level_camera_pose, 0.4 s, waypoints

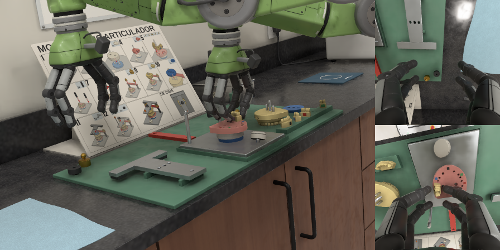R 60 257 1051, -6 100 5, -76 -1 -65, 21, tips 18 -19 147, 18 18 145, -18 18 147, -18 -18 146. L -213 183 896, 0 100 0, -67 0 -74, 80, tips 18 48 147, 18 -48 147, -18 -48 147, -18 48 146. Base. Camera 327, -3 25 97, 99 13 0
R515564513494600505424499435021t500500500i500500500m500500500r500500500 L447546474500600500433500426080t500500500i500500500m500500500r500500500 B500500500

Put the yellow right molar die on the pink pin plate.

R515564513494600505424499435028t500499500i500507503 L447546474500600500433500426081t500499500
